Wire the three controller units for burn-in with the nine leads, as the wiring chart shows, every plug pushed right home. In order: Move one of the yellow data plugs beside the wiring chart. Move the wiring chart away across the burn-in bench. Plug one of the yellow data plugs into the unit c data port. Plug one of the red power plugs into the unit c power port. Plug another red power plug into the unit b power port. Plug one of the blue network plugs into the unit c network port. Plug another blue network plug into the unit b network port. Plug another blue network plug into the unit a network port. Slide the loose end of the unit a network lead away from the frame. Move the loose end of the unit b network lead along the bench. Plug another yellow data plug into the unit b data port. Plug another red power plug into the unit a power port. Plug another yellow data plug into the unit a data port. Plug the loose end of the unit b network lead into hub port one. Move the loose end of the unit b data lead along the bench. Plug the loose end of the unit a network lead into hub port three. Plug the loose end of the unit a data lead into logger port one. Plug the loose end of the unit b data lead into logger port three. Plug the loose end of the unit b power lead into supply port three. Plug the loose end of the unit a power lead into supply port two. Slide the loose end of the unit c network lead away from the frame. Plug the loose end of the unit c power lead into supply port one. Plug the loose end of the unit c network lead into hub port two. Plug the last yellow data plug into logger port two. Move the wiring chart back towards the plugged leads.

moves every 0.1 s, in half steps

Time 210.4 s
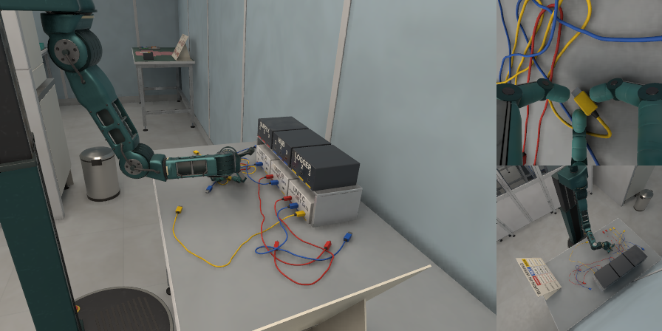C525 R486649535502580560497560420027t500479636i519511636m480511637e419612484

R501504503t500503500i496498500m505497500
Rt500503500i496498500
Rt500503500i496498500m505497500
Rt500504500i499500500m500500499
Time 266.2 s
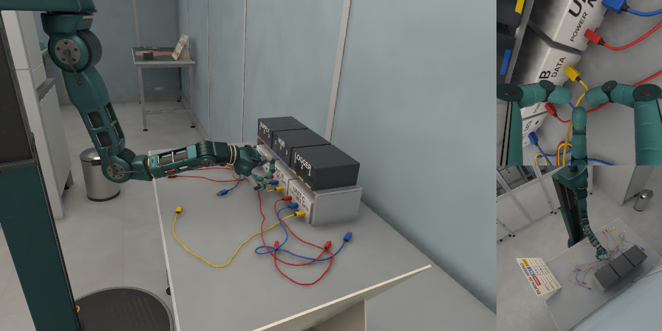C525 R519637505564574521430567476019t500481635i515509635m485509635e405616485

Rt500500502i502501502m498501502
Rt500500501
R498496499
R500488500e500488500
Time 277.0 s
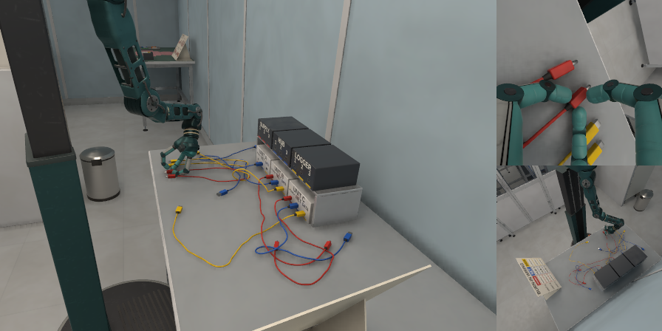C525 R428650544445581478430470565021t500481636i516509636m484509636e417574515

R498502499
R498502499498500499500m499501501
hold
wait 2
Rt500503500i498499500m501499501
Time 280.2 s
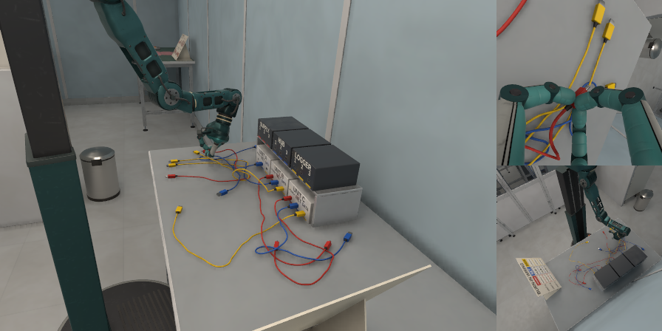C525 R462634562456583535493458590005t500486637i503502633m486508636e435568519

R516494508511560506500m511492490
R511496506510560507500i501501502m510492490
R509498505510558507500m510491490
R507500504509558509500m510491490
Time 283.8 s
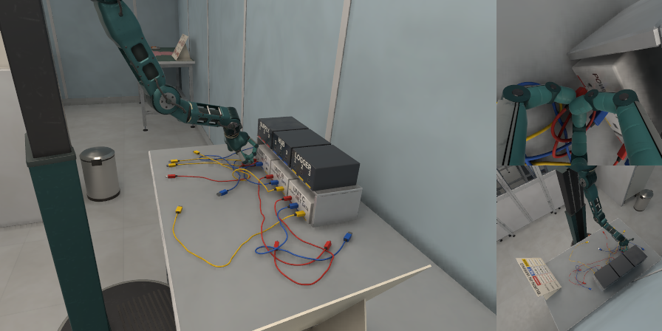C525 R509646570560578519563468430005t500486639i497498630m487508638e434570513

R510498503t500511493i500500501m513493491
Rt500512492i499499499m514492490
Rt500513491i498499499m515491489
Rt500514490i497498497m517490487
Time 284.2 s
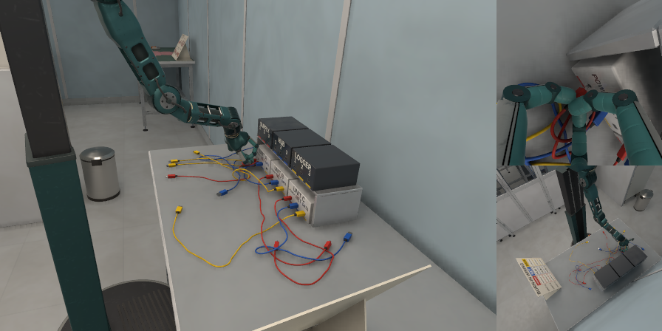C525 R509646570560578519563468430006t500486639i496498629m487508638e435570513

Rt500515489i496498497m518489486
R504498500502498496500
R498498499504492493500
R496498500502490492500
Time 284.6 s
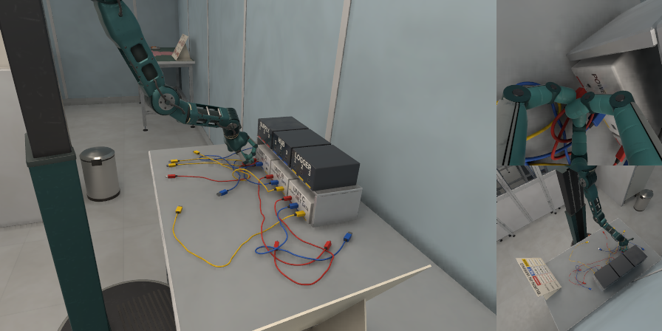C525 R509645570562575522565467431008t500487639i493496627m486508638e434571513

R500500500t500514490i500500501m517490487
R505500503t500511493i504502505m513492491
R510500503t500509494i506503506m511493493
R510498503501500498500t500510493i504503504m512493492
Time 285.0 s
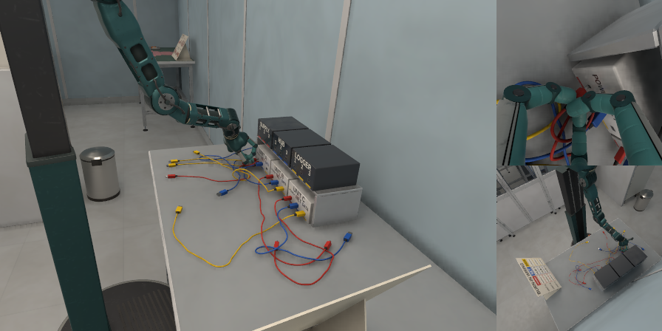C525 R509645570562575523566466432007t500487639i494497629m486508639e434571513

Rt500511493i502501502m514492491
Rt500512491i499500500m515491489
Rt500511493i501500501m514492491
Rt500512491i499500500m515491489
Rt500518486i494497494m522487481
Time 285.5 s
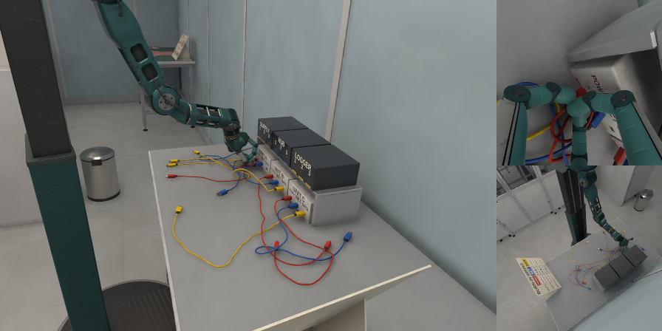C525 R509645570562575523565466432007t500487639i494497629m486508639e434571512

R506500501t500524479i487492485m529483470
Rt500527474i484491479m533481462
Rt500528474i489494487
R508500502i497498499
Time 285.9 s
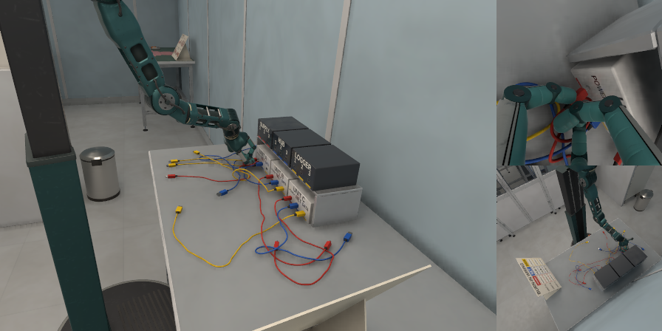C525 R509645570562575523565466432018t500487639i480489612m486508639e434571513

R510500503i502501509
R514498503
R519498503t500528473i501500502
R522496505i498499496
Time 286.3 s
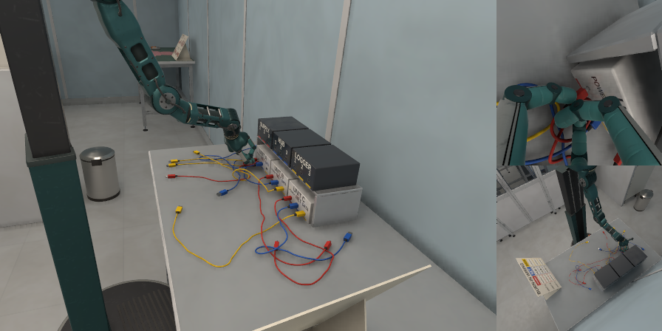C525 R510645571562575523566467432017t500487639i482489620m486508639e435570513

R526496507
R530494507
R534494509i500500501
R536492509
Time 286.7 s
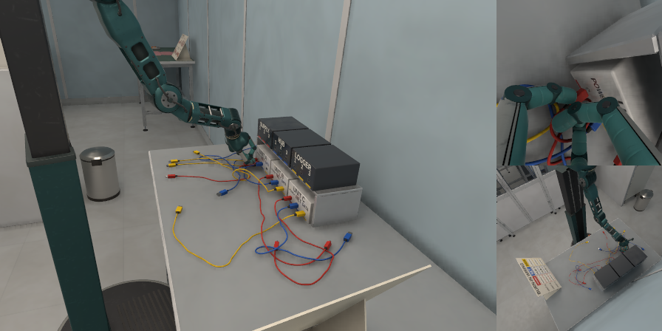C525 R510646571561576523566467433018t500487639i480488616m486508639e437569514

hold
hold
hold
hold
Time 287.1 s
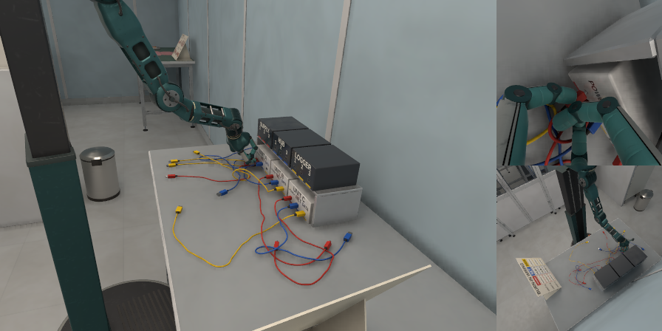C525 R511646571561576523566467432018t500487639i480489617m486508639e437569515

hold
hold
hold
hold
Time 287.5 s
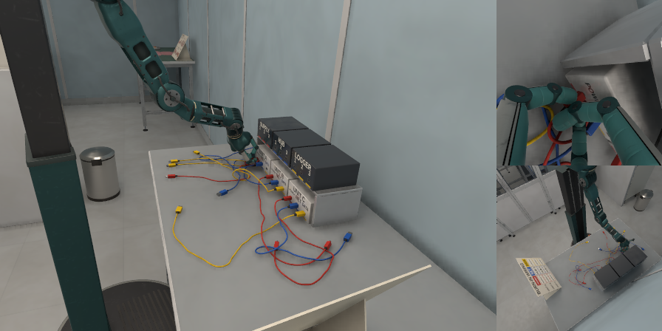C525 R512645571561576523566467432017t500488639i480489617m486508639e438568515

hold
hold
R512494499t500526475i501501501m533481464
R505494498t500524479i504502504m530483470
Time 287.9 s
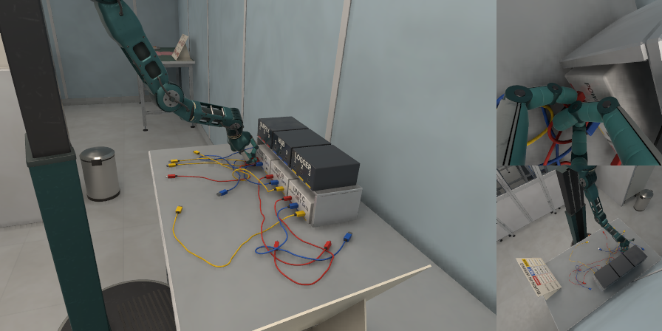C525 R512645571562575523565467432017t500488640i481489618m486508639e437569515

R502498496t500522481i506504506m528484474
R497498496t500521483i506504507m527485476
Rt500515487i511506509m521488482
Rt500502494i522512512m508495491
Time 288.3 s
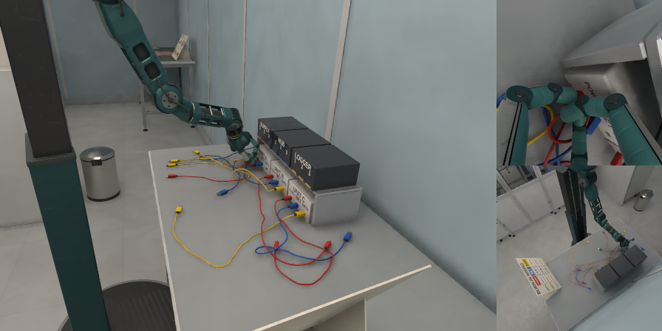C525 R512645571563574523565466432011t500488640i489493625m486508640e436570514

Rt500493497i528516512m498501496
Rt500492497i528516511m497502496
Rt500493498i528516510m495503498
Rt500497499i524514508
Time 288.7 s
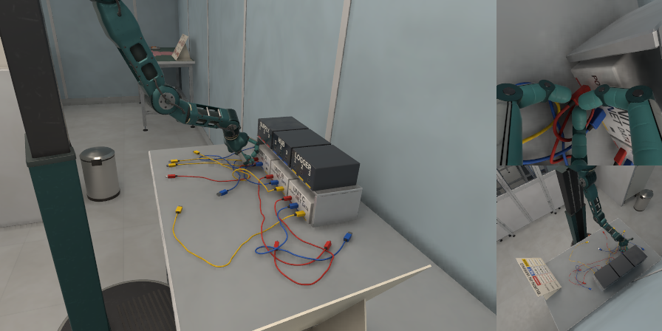C525 R509646570563574523565466432016t500480637i509505632m484509636e434570513

Rt500500499i522513507
R520492506t500501500i521512507m498501500
R512490504t500501500i522512507
R502488501i522512508
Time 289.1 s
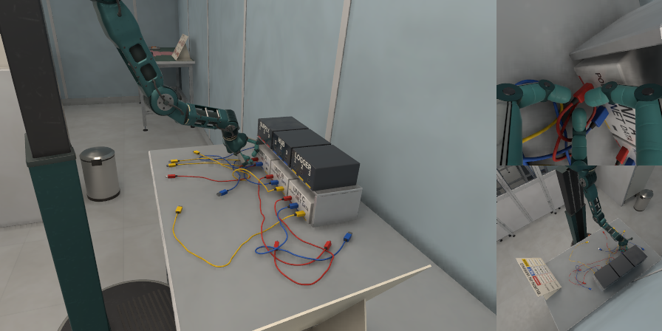C525 R508646570563574523565466432022t500480636i516509633m482510635e433571512

R494488499i520512508m499501501
R490488497i517510507
R488488496i512507505m500500501
R487488495i506504503m501499500
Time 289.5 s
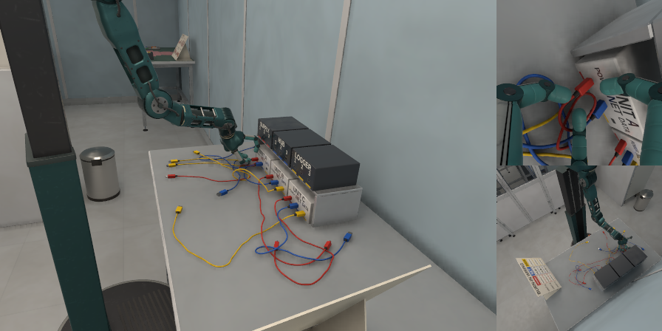C525 R506643569563574523565466432036t500480636i533519641m482511636e429573510

R488494496i494496500
Ri486492496
Ri486492496
Ri490494496
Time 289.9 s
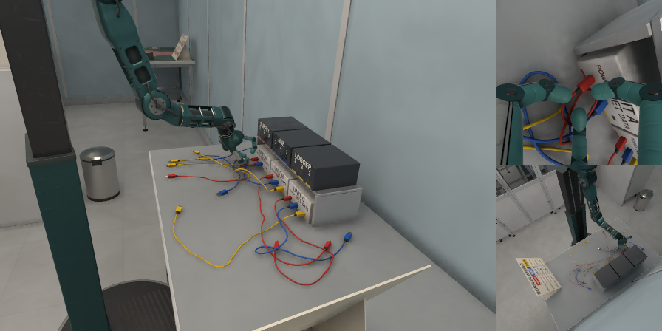C525 R504643568563574523565466432025t500480636i521512638m483510636e427573509

R502502501
R507510504500504500500
R514516507503508499500
R518516509
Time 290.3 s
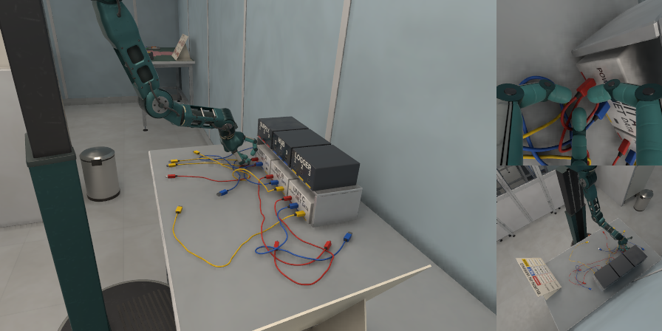C525 R506645569564574522563467430023t500481636i517510636m483510636e429573510

R514512507500502500500
R510504503
hold
hold
Rt500502500i499499501m502499500
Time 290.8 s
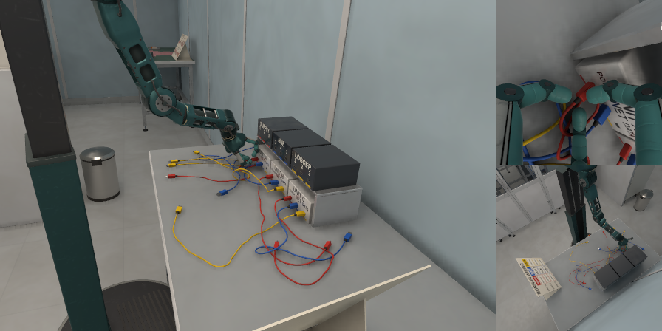C525 R508646570564574521563466430022t500481636i516509636m483510636e431572512

Rt500504500i497498501m504498500
hold
R502502501t500504500i496498500m504498500
Rt500504500i495497500m504498500
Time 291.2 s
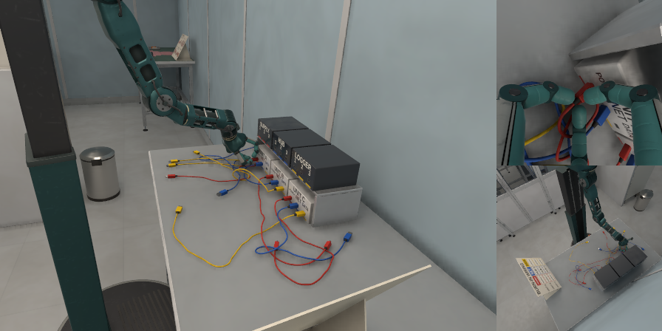C525 R508646570564574521563467430013t500485636i512507637m487508636e432571512

Rt500504500m504498500
Rt500504500i496497500m504498500
Rt500504500i500500499m500500501
Rt500504500m500500499
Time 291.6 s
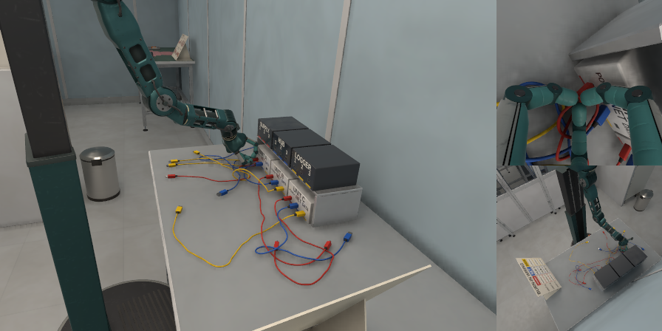C525 R508646570564574521563467430006t500489637i510505636m489506637e432571512

Rt500502498i496498497m504498497
Rt500503497i493496496m507496495
Rt500503497m508495495
Rt500504497i493496496
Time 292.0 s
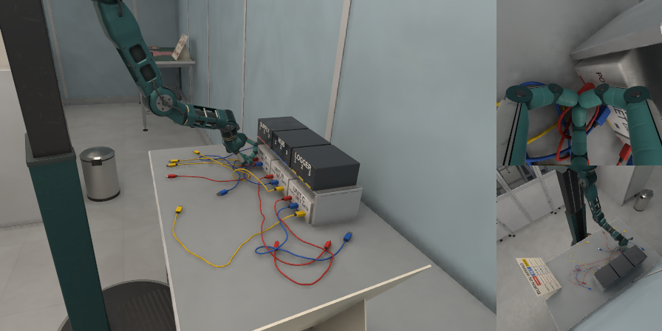C525 R508646570564574521563467430004t500490637i507504634m489506637e432571512

Rt500505496m509495494
Ri493496496m510494493
Rt500506496
R505498503t500507495i494496496m510494493
R510498503i493496495m511494492
R516496504t500508494i492496495m512493491
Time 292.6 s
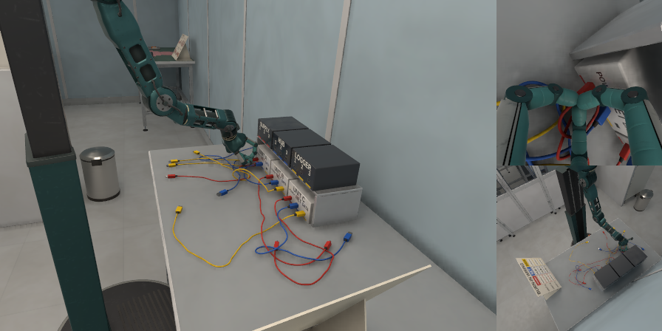C525 R508646570563574521563467430002t500490636i505503633m490506636e432571512

R522496505t500509494
R526496507i492495494m513493490
R528496510
R533496510
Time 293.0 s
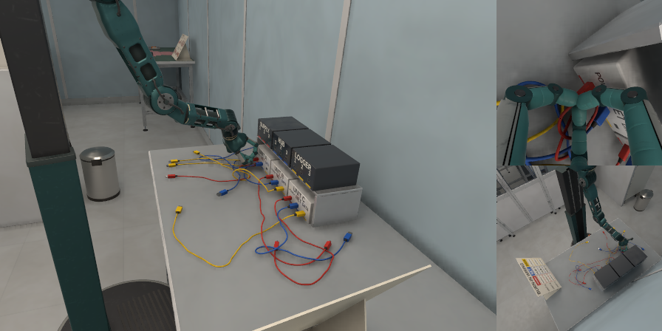C525 R508646570563575521563467430002t500489636i505503633m490506636e434570513

R535496511
hold
Rt500509494m513493491
R527496509t500505496i497498498m508495494
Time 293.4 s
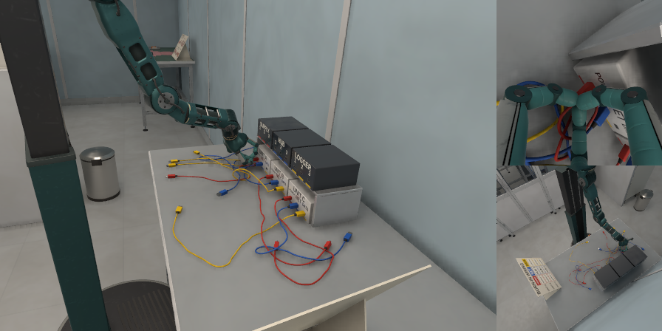C525 R508646570562575521563467430002t500489636i504503633m490506636e434570513

R519496507t500497499i505503502m500500498
R511496506t500492500i512507503m494503500
R502496501t500491501i513508504m493504501
R488498496t500492502i511507504m494504502
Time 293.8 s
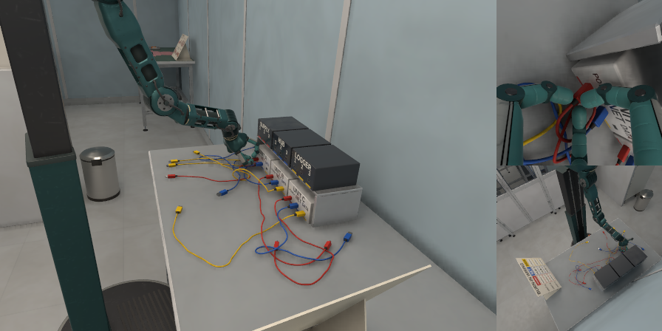C525 R509646570563574521563467430016t500481636i511506634m485509636e432571512

R480492494t500497501i511506504m497502501
R476486494t500500501i509505503
R473484491t500501500i503502502
R485488494i499499500
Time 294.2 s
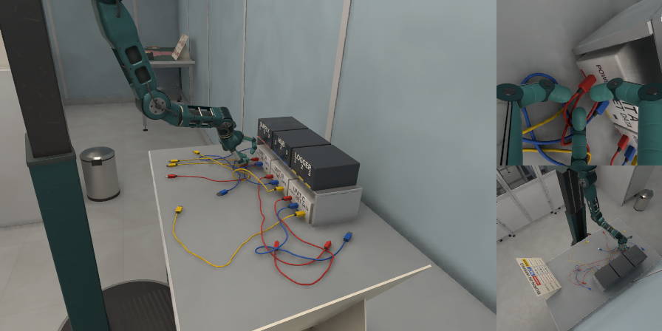C525 R504643568564574521563467430025t500480637i520512637m483510637e427573509

R495496497i497498500
Ri497498499
hold
R496498500t500498500i502501500m498501500
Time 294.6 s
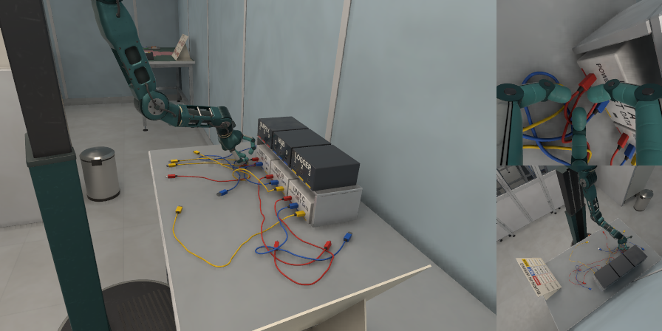C525 R504643568564574521563467430023t500480637i517510637m483510637e426574508

R472478497502488501500i502501500
R448462496504474502500
R445468501505458503500
R454484510505446503500
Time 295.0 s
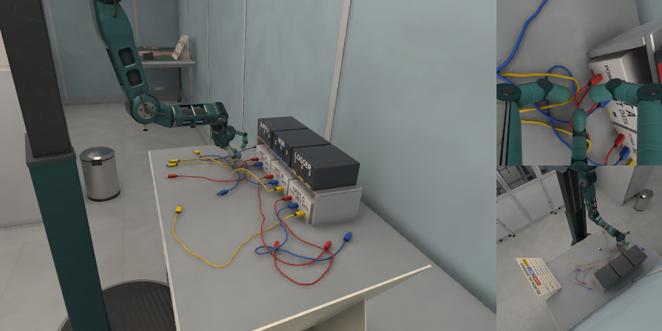C525 R494637569556574536577469444027t500478637i519511637m481511637e420575504

R463494515505440503500
R467498517505440503500
R466498514505440503500
R465496511506438501500
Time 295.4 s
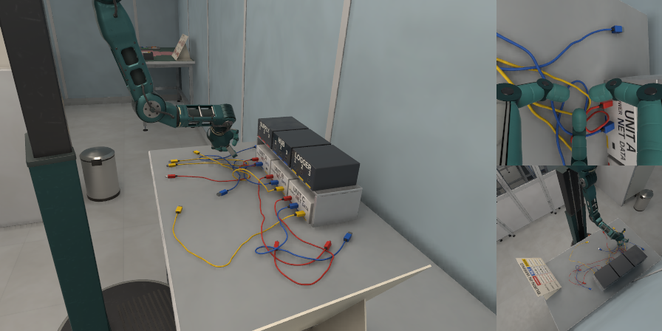C525 R486636572534573559594472481027t500478637i519511637m481511637e425574505

R464494508506438501500
R462496508504438500500
R463496506504440497500
R465496507504440497500
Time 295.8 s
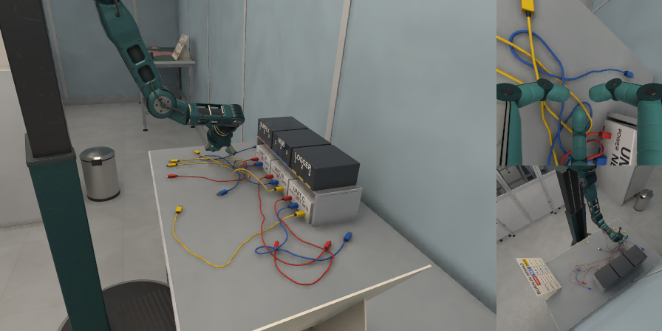C525 R477635574506570571593470522027t500478637i519511637m481511637e433572508

R464496504504438497500
R465496502505438496500
R462496499503440495500
R462496499503440495500
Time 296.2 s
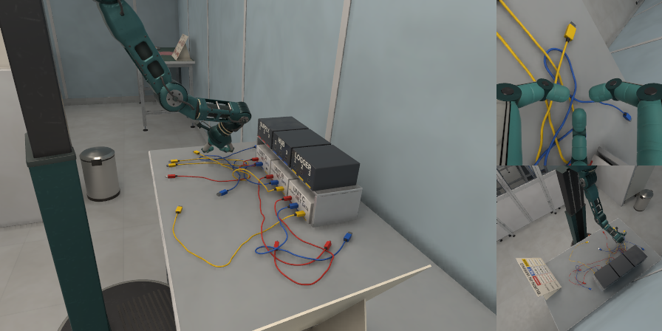C525 R469635574477568569574466558027t500478637i519511637m481511637e440568513

R462496499503438495500
R462498496502438492500
R460500495502440492500
R459500492500440491500
